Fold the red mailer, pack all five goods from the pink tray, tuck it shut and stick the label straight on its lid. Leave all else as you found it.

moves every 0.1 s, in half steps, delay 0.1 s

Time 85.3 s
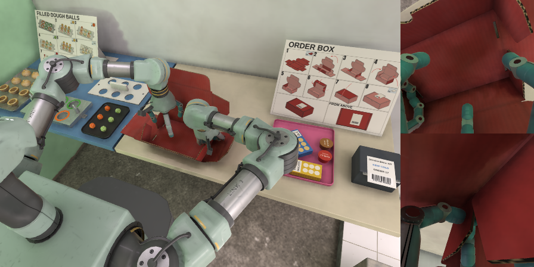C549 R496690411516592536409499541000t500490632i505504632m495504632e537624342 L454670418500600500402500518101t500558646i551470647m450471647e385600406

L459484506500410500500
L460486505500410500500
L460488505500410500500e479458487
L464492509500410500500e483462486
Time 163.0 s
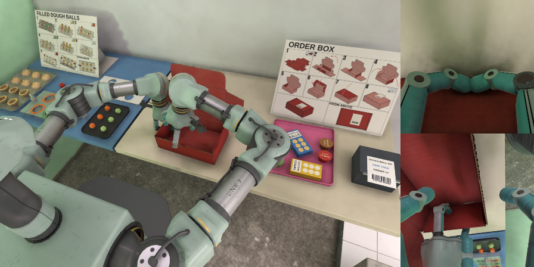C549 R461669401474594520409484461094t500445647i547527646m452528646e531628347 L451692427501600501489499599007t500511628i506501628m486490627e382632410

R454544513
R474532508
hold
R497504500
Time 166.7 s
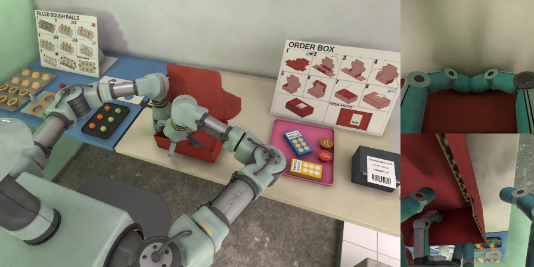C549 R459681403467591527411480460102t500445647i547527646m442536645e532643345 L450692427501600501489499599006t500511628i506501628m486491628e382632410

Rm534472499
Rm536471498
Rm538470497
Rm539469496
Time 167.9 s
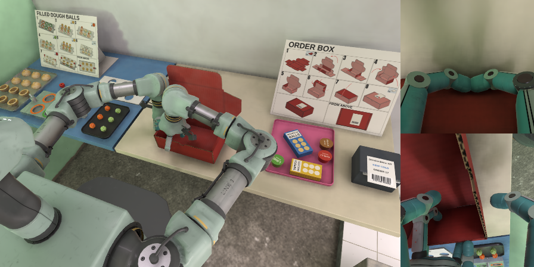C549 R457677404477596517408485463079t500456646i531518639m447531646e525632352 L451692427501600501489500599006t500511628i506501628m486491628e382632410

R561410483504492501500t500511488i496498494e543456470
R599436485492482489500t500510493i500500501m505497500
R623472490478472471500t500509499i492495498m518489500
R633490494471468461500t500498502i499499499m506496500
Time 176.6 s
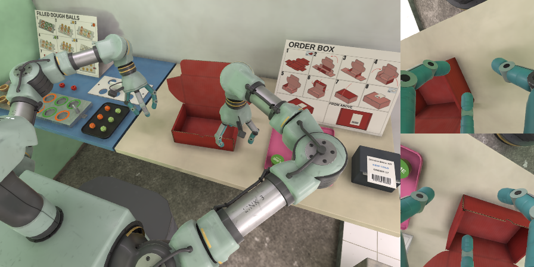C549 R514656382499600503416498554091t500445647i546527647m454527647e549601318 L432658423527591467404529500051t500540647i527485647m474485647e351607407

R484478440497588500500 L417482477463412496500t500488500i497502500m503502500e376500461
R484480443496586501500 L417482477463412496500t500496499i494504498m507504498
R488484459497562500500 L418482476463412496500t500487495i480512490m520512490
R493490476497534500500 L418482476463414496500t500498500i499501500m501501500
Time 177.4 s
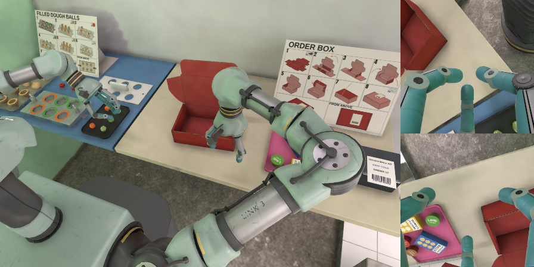C549 R511652371500600500462500592091t500446647i546527647m453527647e549593311 L405653416562576479459509409024t500523645i516491645m484491645e309610386

hold
L500498497499498501500i501499500m499499500
hold
hold
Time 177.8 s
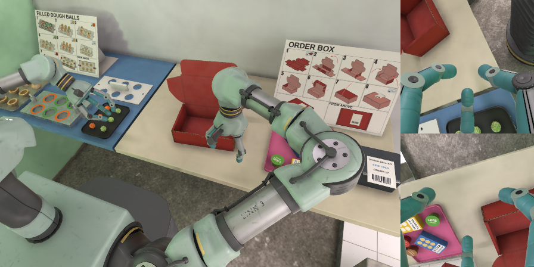C549 R511652371500600500462500592091t500446647i546527647m453527647e549593311 L403652415564575482467505406034t500525647i522488647m478488647e308611385

hold
hold
L500496497
R501496496 L500496494
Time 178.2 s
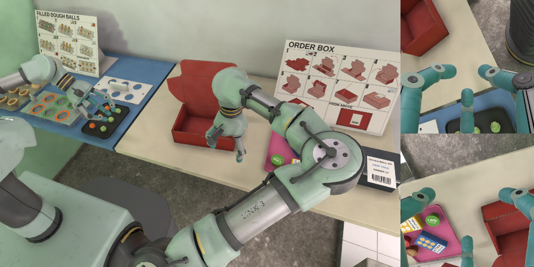C549 R511652371500600500461500592091t500446647i546527647m453527647e549593311 L403652415563575482467505406034t500525647i522488646m478488646e308611385

hold
hold
L500496497
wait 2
B500498501
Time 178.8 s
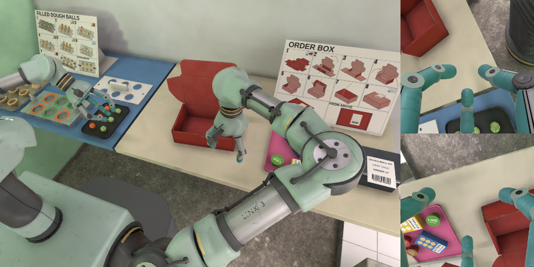C549 R511652371500600500461500592091t500446647i546527647m453527647e549592311 L403652415563575482467505406034t500525647i522488646m478488646e308611385

B501489506
B503475513
B504462520
B505451525
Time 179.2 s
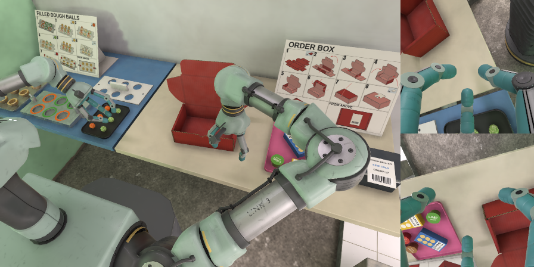C549 R516652371501600500458500591091t500446647i546527647m453527647e557593312 L406652412564575484470505405034t500525647i522488646m478488646e314610379

B507443528
R500498497 B507439530
B507441531
B507446529
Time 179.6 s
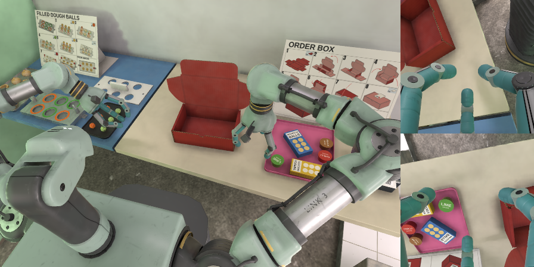C549 R535652373500600500451500587091t500446647i546527647m453527647e579593319 L422652404565575490478505403034t500525647i522488646m478488646e330611363

B506454524
B503465517
B502479510
hold
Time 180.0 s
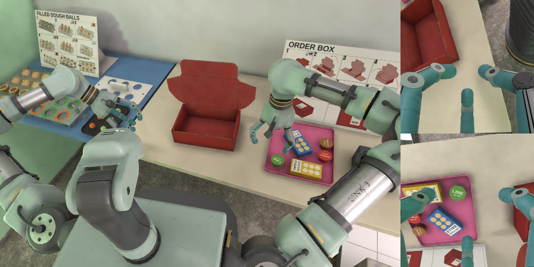C549 R546652376500600500446500584091t500446647i546527647m453527647e592592324 L431652400565576493484505401034t500525647i522488646m478488646e341611354

hold
hold
hold
hold
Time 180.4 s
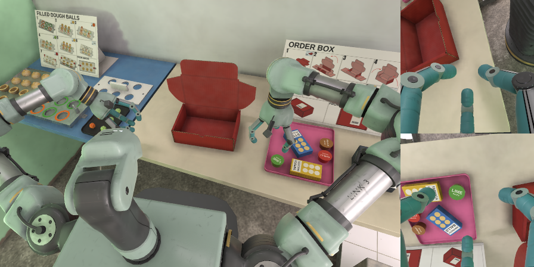C549 R544652376500600500446500584091t500446647i546527647m453527647e592592324 L429652401566575493484505401034t500525647i522488646m478488646e341611354

hold
hold
hold
hold
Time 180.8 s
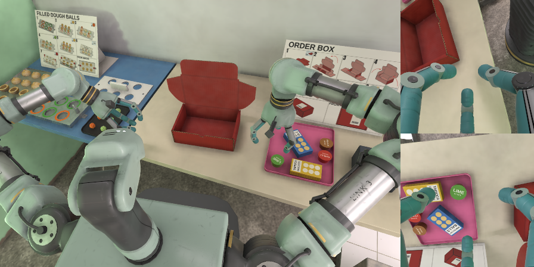C549 R545652376500600500446500584091t500446647i546527647m453527647e592593324 L430652400566575493484505401034t500525647i522488646m478488646e342611354

R522508515500472500500t500495500i505503500m496502500
R545518532500442500500
R566526545500422500500i504502500
R568528548500416500500t500499500
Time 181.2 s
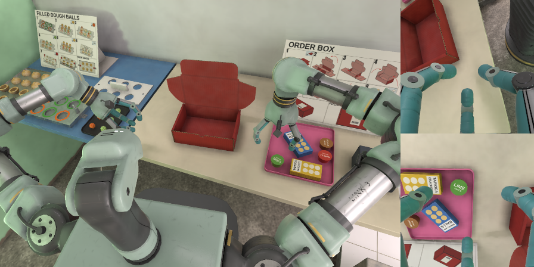C549 R550655380500600500426500567100t500441647i550529647m450529647e594598325 L430652400566575493484505401034t500525647i522488646m478488646e342611354

R568528548500416500500
R566526548500414500500
R566526548501414499500
R566526548501414499500
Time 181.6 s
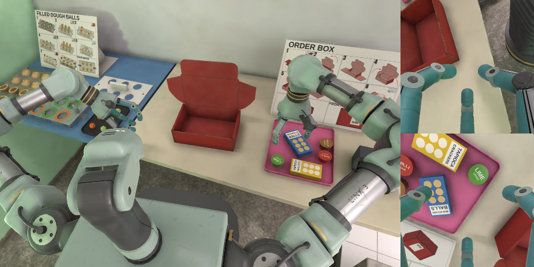C549 R562660389500600499402500522101t500442647i551529647m450529647e595608327 L430652400566575493484505401034t500525647i522488646m478488646e342611354

R567528549501414499500
R563526545500420500500
R545518529500444500500
R524508513500470500500
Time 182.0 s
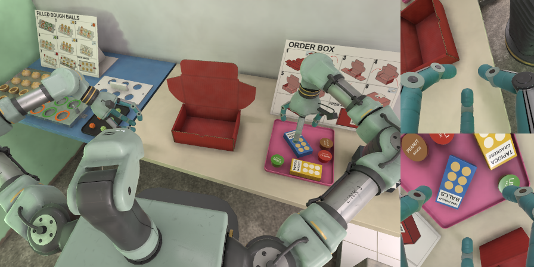C549 R573665397500600499403499476101t500441647i551529647m450529647e594616331 L430652401566575493484505401034t500525647i522488646m478488646e341611354

hold
hold
hold
R499534501
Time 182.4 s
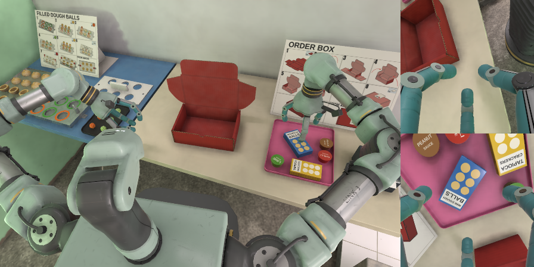C549 R574665398500600499404500471101t500441647i551529647m450529647e594617331 L430652400566575493484505401034t500525647i522488646m478488646e341611354

R499568504
R499592504
R500588503
R500576500503500500500
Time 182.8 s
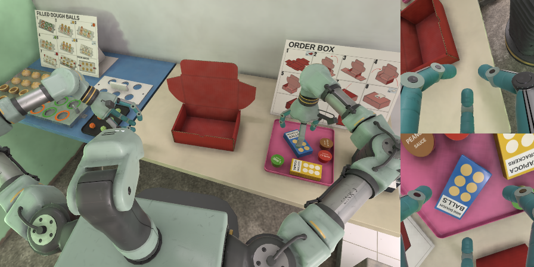C549 R574678399500600499404500471101t500442647i551529647m450529647e594625332 L430652401566575493484505401034t500525647i522488646m478488646e342611354

R499564499
R500550497
R500538497
R501522499
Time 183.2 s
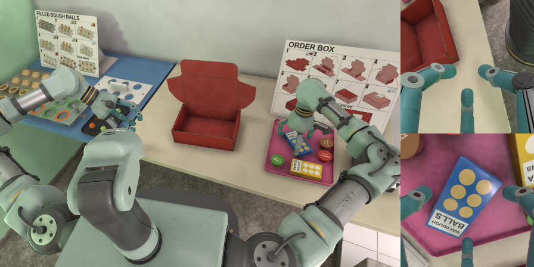C549 R574688399500600500404500471101t500442647i551529647m450529647e595631331 L430652400566575493484505401034t500525647i522488646m478488646e341611354

hold
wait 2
Rt500505500i497498500m503498500
Rt500506500i496498500m504498500
hold
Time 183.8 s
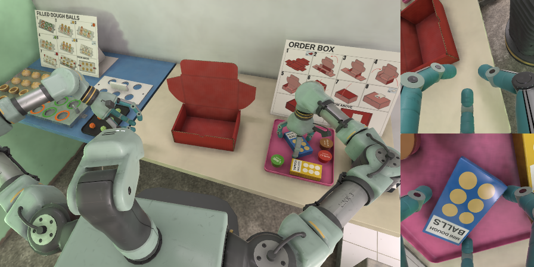C549 R574690399500600500404500471095t500445647i549528647m452528647e595632331 L430652400566575493484505401034t500525647i522488646m478488646e341611354

Ri496498500m504498500
Ri496498500m504498500
Ri496498500m504498500
Rt500503500i496498500m504498500
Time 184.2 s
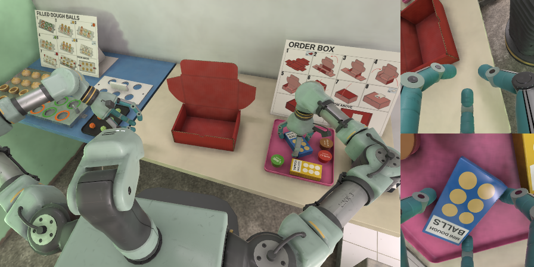C549 R574690399500600500404500471087t500447647i544526647m456525647e595632331 L430652400566575493484505401034t500525647i522488646m478488646e341611354

Rt500504500i496498500m504497500
Rt500505500i496497500m504497500
Rt500505500i496497500m504497500
Rt500505500i496497500m504497500
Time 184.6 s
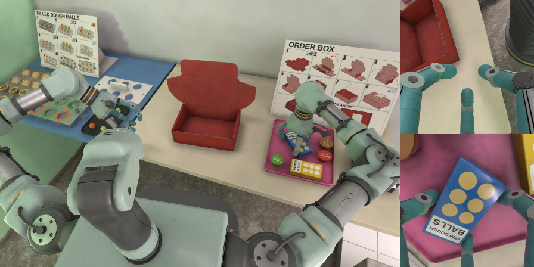C549 R574690399500600500404500471078t500452647i540524647m461523647e595632331 L430652400566575493484505401034t500525647i522488646m478488646e342611354

Rt500499500i496497500m500500499
Rt500499500i496497500
Ri496497500m499500500
Ri496497500
Ri495497500
hold
Ri495496500
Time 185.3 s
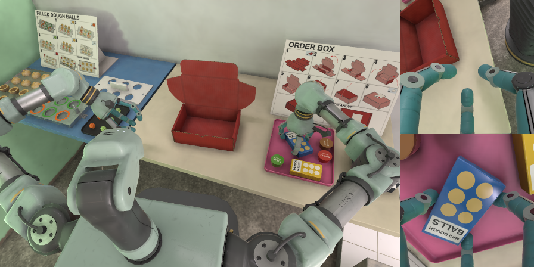C549 R574690399500600500404500471076t500450647i535522647m460523647e595632331 L430652400566575493484505401034t500525647i522488646m478488646e342611354

Rt500503500i497497499m504498500
Rt500509499i492494497m510495498
Rt500514498i486490495m516491496
Rt500515498
Rt500517497i487488496m510491497
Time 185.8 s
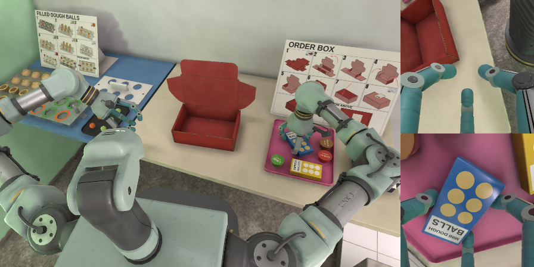C549 R574690399500600500404500471063t500451647i528520645m470521645e595632331 L430652401566575493484505401034t500525647i522488646m478488646e342611354

Ri493488497m504491499
Rt500516498i495488498
Ri496487498m502490499
hold
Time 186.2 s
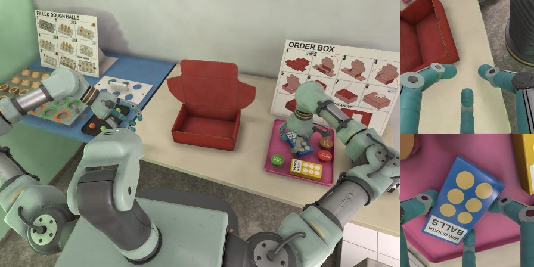C549 R574690399500600500404500471062t500451647i526520645m471520645e595632331 L430652400566575493484505401034t500525647i522488646m478488646e341611354

R500498497i496486497m502489498
R500492497
R500462497i497486497m501490498
R499426499
R494392500i490491496m508493497
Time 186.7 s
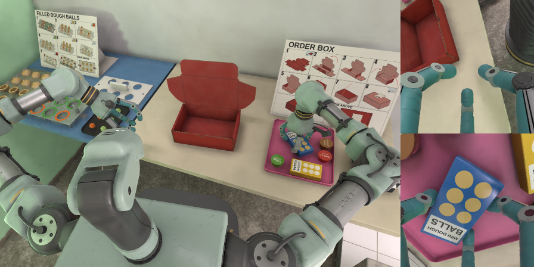C549 R574687399500600500404500471062t500450647i526519645m471519645e595629331 L430652401566575493484505401034t500525647i522488646m478488646e341611354

R480378502500502500500
R439396512500508500500
R395426521500516500500
R357460530499520499500i494488497m505493499
